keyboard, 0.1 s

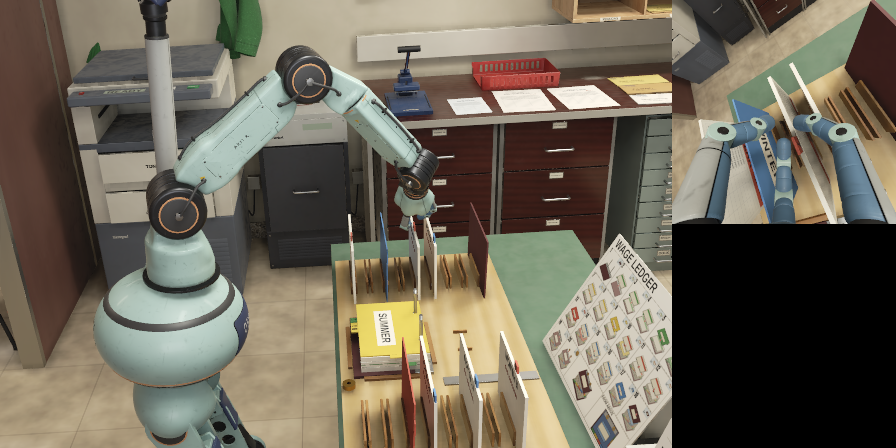R 144 867 1817, -1 77 64, 52 55 -65, 25, tips 0 -21 146, 18 10 147, -18 10 146. Base. Camera 1058, -2 44 90, 100 5 0

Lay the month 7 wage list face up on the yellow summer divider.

-
